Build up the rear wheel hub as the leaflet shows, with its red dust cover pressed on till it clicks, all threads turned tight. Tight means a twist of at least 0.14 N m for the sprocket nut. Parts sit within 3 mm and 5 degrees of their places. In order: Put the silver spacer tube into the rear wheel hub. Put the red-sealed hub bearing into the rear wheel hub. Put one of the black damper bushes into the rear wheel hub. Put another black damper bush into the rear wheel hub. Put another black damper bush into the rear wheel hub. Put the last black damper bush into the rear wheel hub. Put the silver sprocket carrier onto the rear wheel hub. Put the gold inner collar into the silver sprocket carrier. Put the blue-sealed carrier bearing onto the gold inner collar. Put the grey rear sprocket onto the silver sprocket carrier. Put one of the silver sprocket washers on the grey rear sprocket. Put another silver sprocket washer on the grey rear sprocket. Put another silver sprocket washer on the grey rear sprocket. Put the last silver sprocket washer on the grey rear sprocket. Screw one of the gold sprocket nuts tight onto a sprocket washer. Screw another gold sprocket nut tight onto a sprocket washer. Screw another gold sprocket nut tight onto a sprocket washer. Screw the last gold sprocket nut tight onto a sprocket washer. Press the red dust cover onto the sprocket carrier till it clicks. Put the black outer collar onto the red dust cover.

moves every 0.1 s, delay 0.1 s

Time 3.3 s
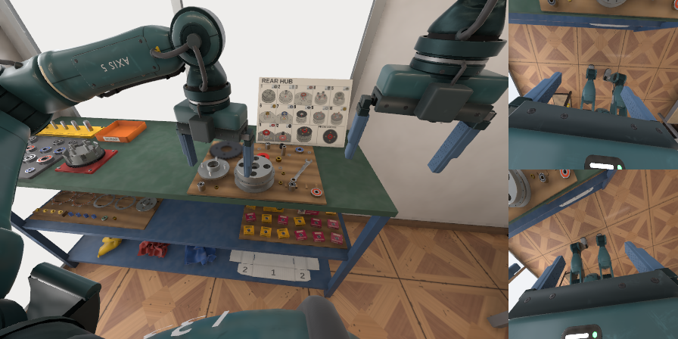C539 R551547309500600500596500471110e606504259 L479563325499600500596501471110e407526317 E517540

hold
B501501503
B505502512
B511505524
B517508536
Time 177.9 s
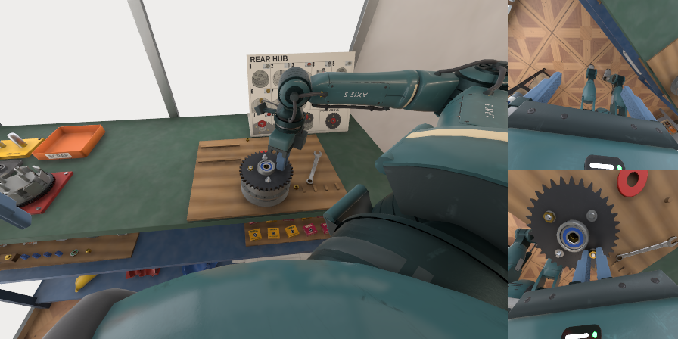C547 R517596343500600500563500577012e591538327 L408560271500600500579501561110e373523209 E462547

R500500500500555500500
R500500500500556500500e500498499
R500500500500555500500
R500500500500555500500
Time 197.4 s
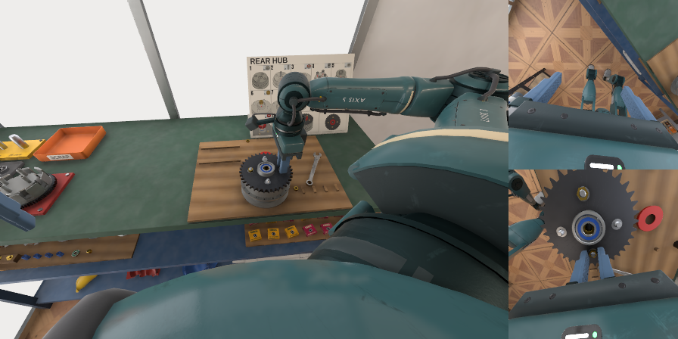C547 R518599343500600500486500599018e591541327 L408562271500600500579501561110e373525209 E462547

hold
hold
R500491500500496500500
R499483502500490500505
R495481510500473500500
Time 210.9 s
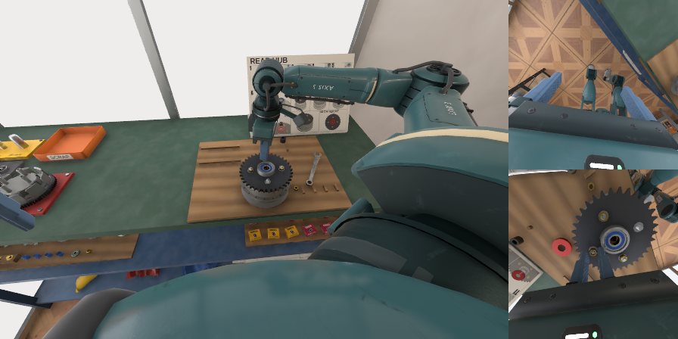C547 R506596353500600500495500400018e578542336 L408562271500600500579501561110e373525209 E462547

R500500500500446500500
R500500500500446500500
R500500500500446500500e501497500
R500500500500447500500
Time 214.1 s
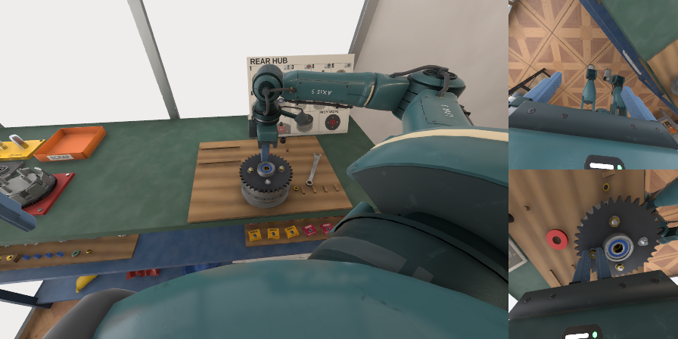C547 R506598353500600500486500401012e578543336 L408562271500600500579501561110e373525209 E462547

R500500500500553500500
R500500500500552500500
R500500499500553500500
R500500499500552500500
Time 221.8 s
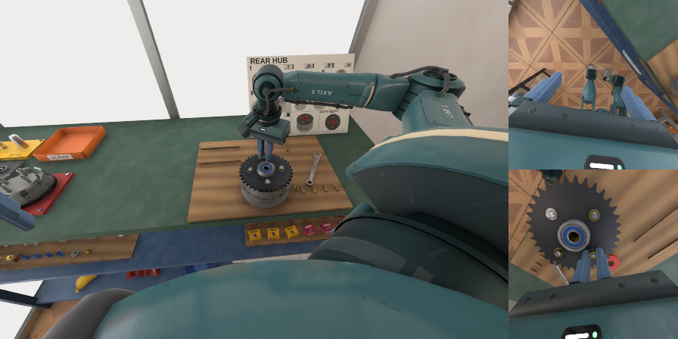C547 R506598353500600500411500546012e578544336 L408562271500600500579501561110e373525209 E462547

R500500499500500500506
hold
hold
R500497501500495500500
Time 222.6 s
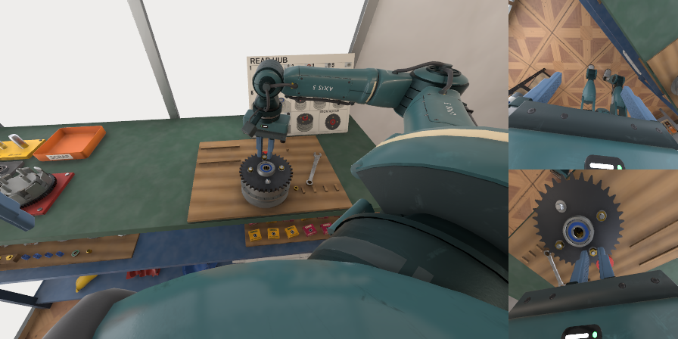C546 R506596353500600500401500513018e579542336 L408562271500600500579501561110e373525209 E462547

R500500500500446500500
R500500500500447500500
R500500500500446500500
R500500500500446500500
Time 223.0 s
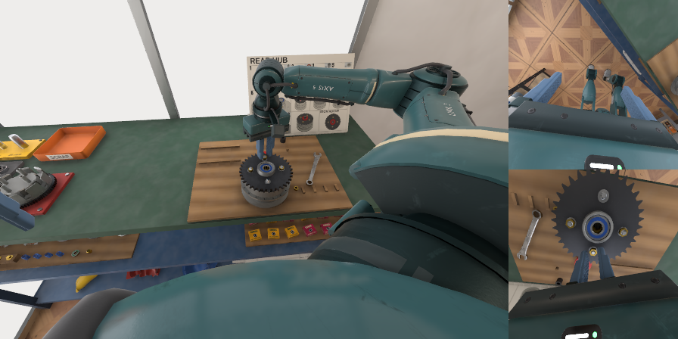C546 R506596353500600500420500440018e578543336 L408562271500600500579501561110e373525209 E462547

R500500500500446500500e501497500
R500500500500446500500
R500500500500446500500
R500500500500446500500
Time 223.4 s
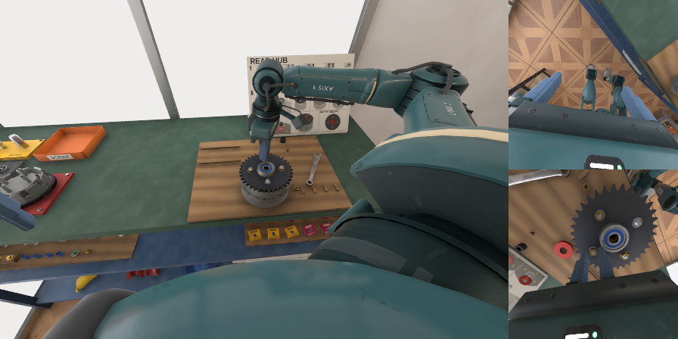C546 R506596353500600500486500401018e578542336 L408562271500600500579501561110e373525209 E462547

R500500500500446500500
R500500500500446500500
R500500500500447500500
R500500500500447500500e501497500
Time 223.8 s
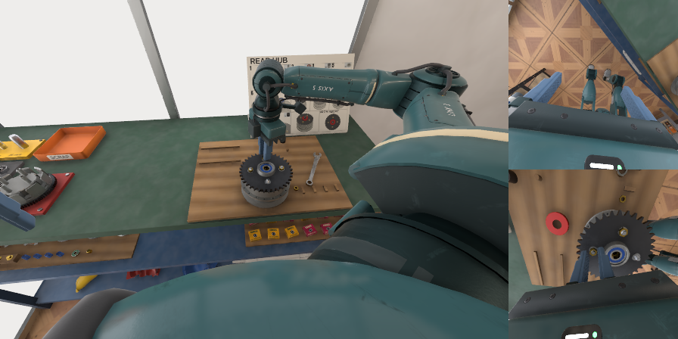C546 R506596353500600500560500420018e578543336 L408562271500600500579501561110e373525209 E462547

R500500500500446500500
R500500500500447500500
R500500500500446500500
R500500500500447500500
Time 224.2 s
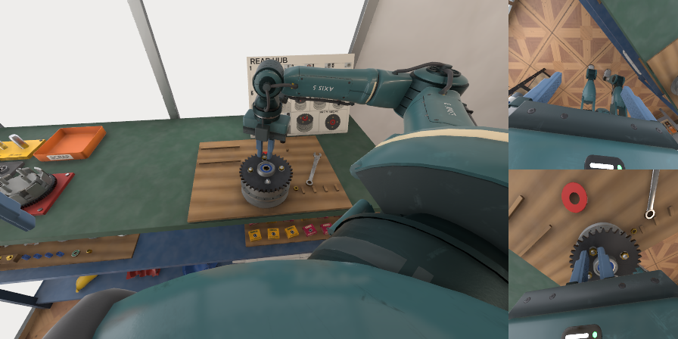C547 R506596353500600500599500486018e579542336 L408562271500600500579501561110e373525209 E462547

R500500500500446500500
R500503500500454500500
R500507500500468500500
R500508500500481500500
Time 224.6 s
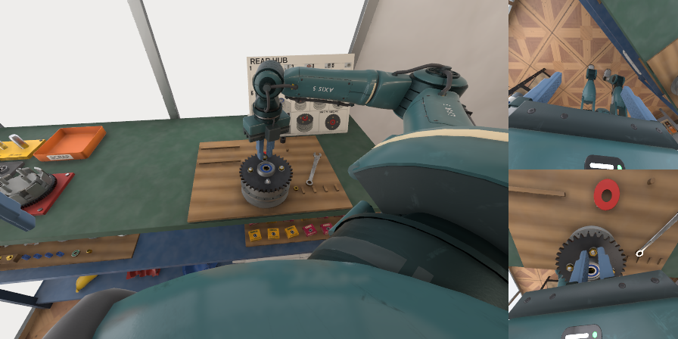C546 R506597353500600500587500548018e579543336 L408562271500600500579501561110e373525209 E462547

hold
hold
R500500500500500500500
R500500500500500500482
hold
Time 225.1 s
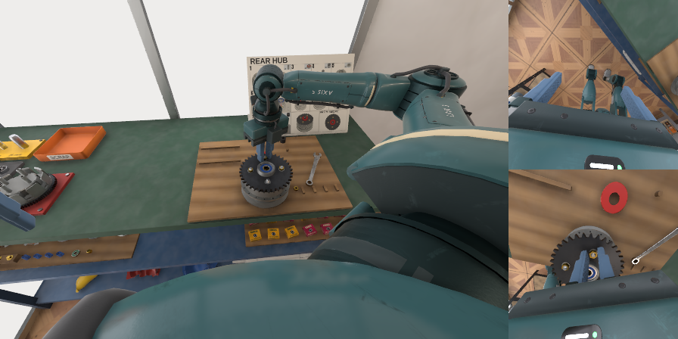C546 R506598353500600500584500554018e579543335 L408562271500600500579501561110e373525209 E462547

hold
hold
R500500500500511500500
R500500500500531500500e498497501
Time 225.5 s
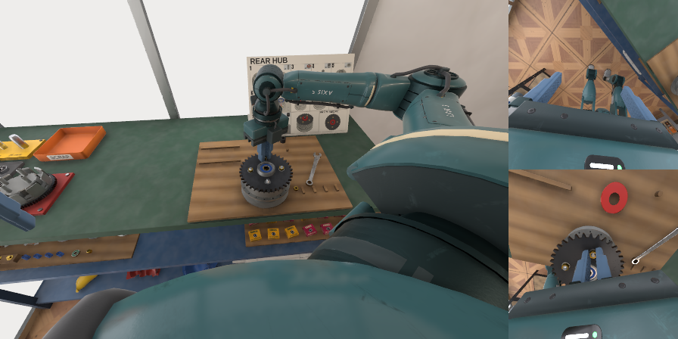C547 R506598353500600500585500553012e579543335 L408562271500600500579501561110e373525209 E462547

R500500500500547500500
R500500500500552500500
R500500500500553500500
R500500500500553500500
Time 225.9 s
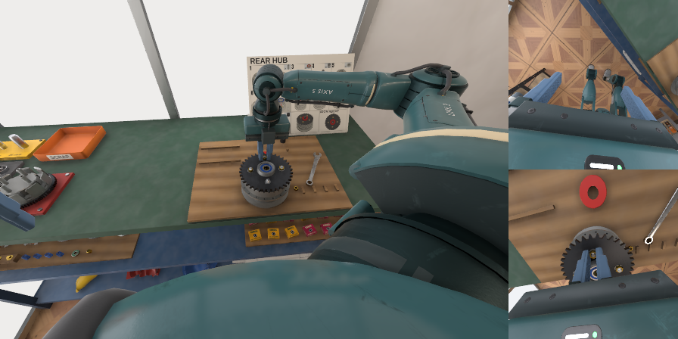C547 R506598353500600500600500491012e579543336 L408562271500600500579501561110e373525209 E462547

R500500500500553500500
R500500500500553500500e501498500
R500500500500552500500
R500500500500552500500
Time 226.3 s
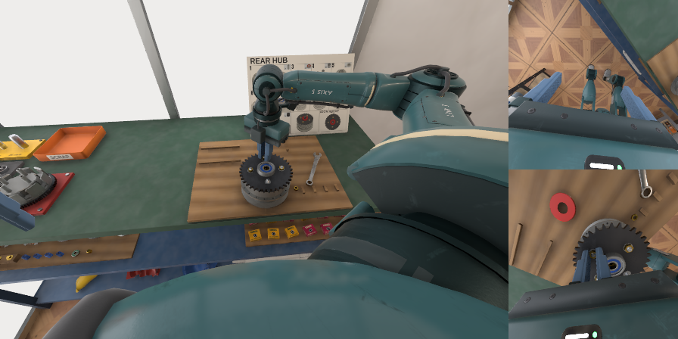C547 R506598353500600500565500424012e578543336 L408562271500600500579501561110e373525209 E462547

R500500500500552500500
R500500500500552500500
R500500500500552500500
R500500500500552500500
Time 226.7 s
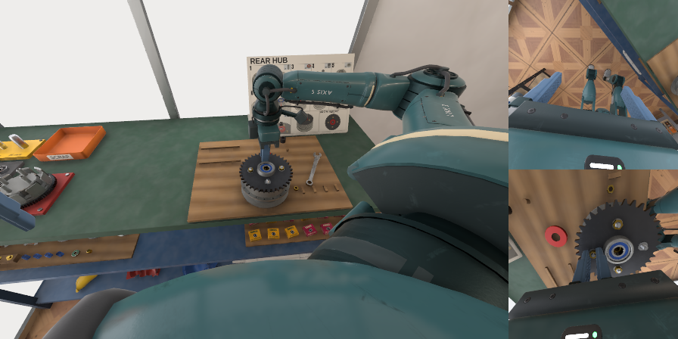C547 R506598353500600500494500400012e578544336 L408562271500600500579501561110e373525209 E462547

R500500500500552500500e501497500
R500500500500552500500
R500500500500552500500
R500500500500552500500
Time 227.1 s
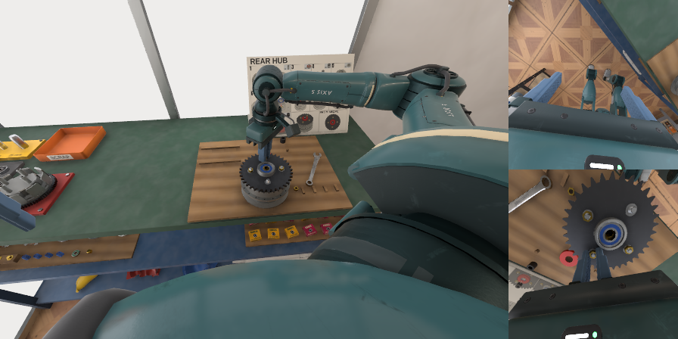C546 R506598353500600500427500431012e578543336 L408562271500600500579501561110e373525209 E462547

R500500500500553500500
R500500500500552500500
R500500500500551500500
R500500500500553500500e501498500
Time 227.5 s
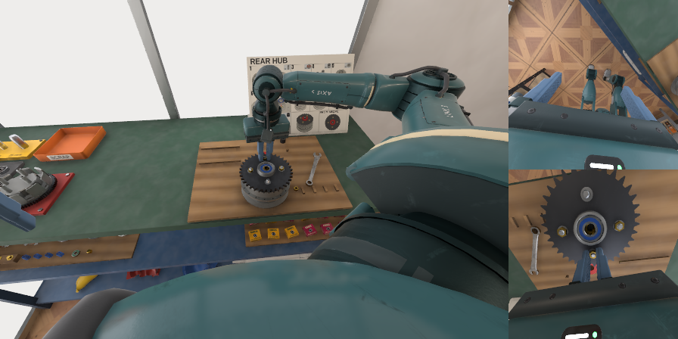C547 R506599353500600500400500500012e578544336 L408562271500600500579501561110e373525209 E462547

R500500500500541500500
R500500500500521500500
hold
R500500500500501500500
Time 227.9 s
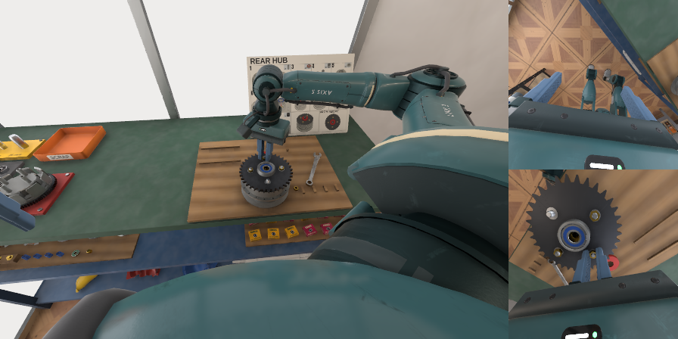C547 R506598353500600500411500545012e578543336 L408562271500600500579501561110e373525209 E462547

hold
hold
R500500500500500500510
R500500500500500500506
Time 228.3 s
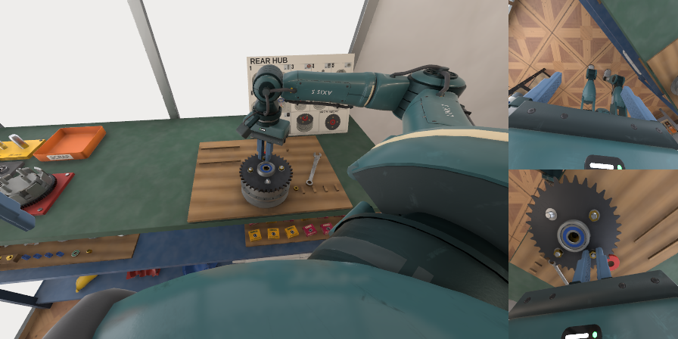C547 R506598353500600500411500546012e578543336 L408562271500600500579501561110e373525209 E462547

hold
hold
R500497500500495500500
R500492500500488500500
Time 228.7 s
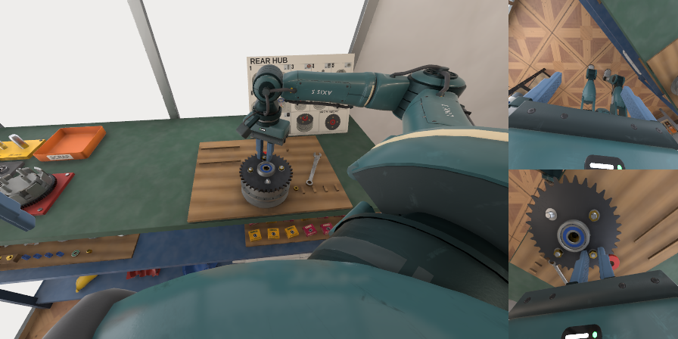C547 R506598353500600500411500545018e578543336 L408562271500600500579501561110e373525209 E462547

R500491500500475500500
R500495500500460500500
R500499500500450500500
R500501500500448500500
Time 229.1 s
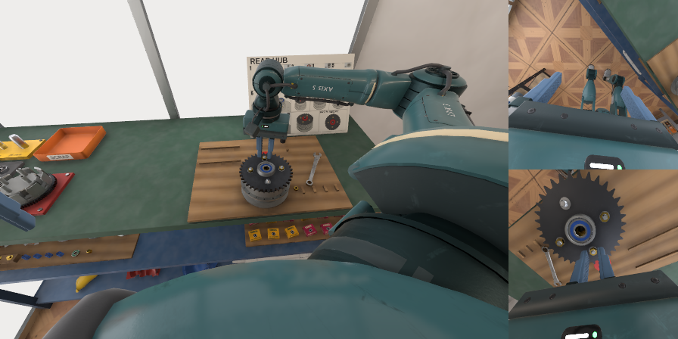C546 R506596353500600500400500503018e578543336 L408562271500600500579501561110e373525209 E462547

R500500500500447500500
R500500500500447500500e501497500
R500500500500445500500
R500500500500446500500
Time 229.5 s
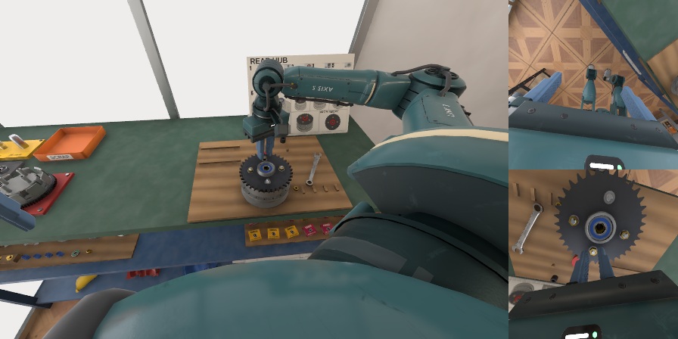C547 R506596353500600500426501432018e578542336 L408562271500600500579501561110e373525209 E462547

R500500499500446500500
R500500500500446500500
R500500500500445500500
R500500500500446500500
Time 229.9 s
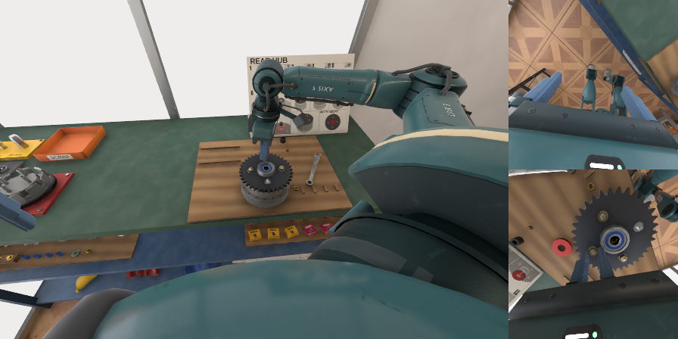C546 R506596353500600500496500400018e578543336 L408562271500600500579501561110e373525209 E462547

R500500500500447500500e501497500
R500500500500447500500
R500500500500446500500
R500500500500446500500
